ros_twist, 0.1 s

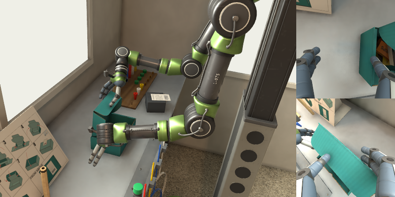R 550 -13 213, 30 47 -83, 74 -66 -10, 72, tips 0 -45 145, 12 44 147, -12 44 147. L 496 187 74, 35 -17 -92, -4 -99 16, 119, tips 0 69 145, 12 -67 147, -12 -68 147. Base. Camera 101 1063 920, 19 -84 -51, -96 -27 9

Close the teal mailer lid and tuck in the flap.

right_twist: {linear: {x: -0.116, y: 0.009, z: -0.052}, angular: {x: -0.55, y: -0.39, z: 0.12}}
right_gripper: {position: 0.069}
right_thumb: {thumb_x: 0.000, thumb_y: 0.000, thumb_z: 0.000}
right_index: {index_x: 0.000, index_y: 0.000, index_z: 0.000}
right_middle: {middle_x: 0.000, middle_y: 0.000, middle_z: 0.000}
left_twist: {linear: {x: 0.000, y: 0.000, z: 0.000}, angular: {x: 0.00, y: 0.00, z: 0.00}}
left_gripper: {position: 0.104}
left_thumb: {thumb_x: 0.000, thumb_y: 0.000, thumb_z: 0.000}
left_index: {index_x: 0.000, index_y: 0.000, index_z: 0.000}
left_middle: {middle_x: 0.000, middle_y: 0.000, middle_z: 0.000}
cmd_vel: {linear: {x: 0.000, y: 0.000}, angular: {z: 0.00}}
